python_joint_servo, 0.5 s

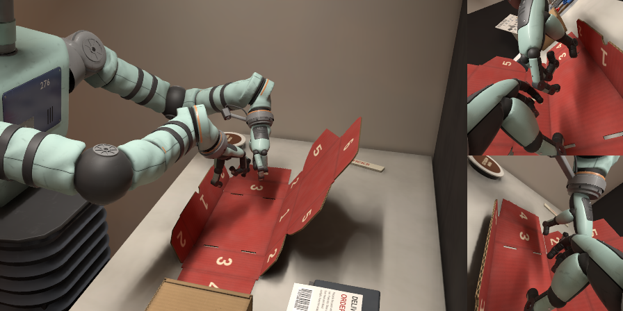R joints 89 16 -76 86 70 -63 60, 474 176 884, 3 5 -100, 59 81 6, 36, tips 13 6 95, 13 73 95, 5 37 62. L joints 37 47 -11 97 108 -95 -9, 521 235 877, 4 -7 -100, -41 91 -8, 36, tips 13 -6 95, 13 -73 95, 5 -36 62. Torso joints 212. Base. Camera 783 -838 1467, -26 86 -44, 96 29 0
right.servo_j([1.548, 0.285, -1.329, 1.504, 1.223, -1.092, 1.043])
right.gripper.move(0.036)
right.move_thumb(0.013, 0.006, 0.095)
right.move_index(0.013, 0.073, 0.095)
right.move_middle(0.005, 0.037, 0.062)
left.servo_j([0.649, 0.819, -0.193, 1.701, 1.886, -1.652, -0.166])
left.gripper.move(0.036)
left.move_thumb(0.013, -0.006, 0.095)
left.move_index(0.013, -0.073, 0.095)
left.move_middle(0.005, -0.036, 0.062)
torso.move(0.212)
base.move(0.000, 0.000, 0.000)

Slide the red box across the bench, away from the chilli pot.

right.servo_j([1.433, 0.230, -1.376, 1.377, 1.196, -0.881, 0.709])
right.move_middle(0.005, 0.036, 0.061)
left.servo_j([0.369, 0.920, 0.066, 1.664, 2.120, -1.663, -0.460])
left.move_middle(0.005, -0.036, 0.063)
